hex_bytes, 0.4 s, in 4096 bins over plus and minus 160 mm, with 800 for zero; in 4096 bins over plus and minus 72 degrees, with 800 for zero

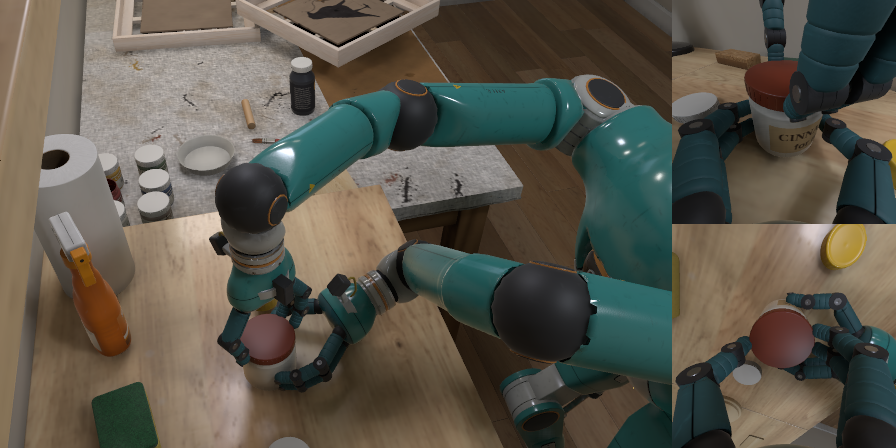R -82 661 466, 0 100 0, 65 0 76, 65, tips 0 -44 145, 12 37 146, -12 38 146. L -75 713 466, -84 24 -48, -49 0 87, 64, tips 0 43 145, 12 -38 146, -12 -37 146. Camera 743, 1 70 71, 100 -1 0

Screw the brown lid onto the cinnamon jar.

7E57F5807804800C2E9B68008008008008008008008008008008008008008008009C9800800800800800800800800800
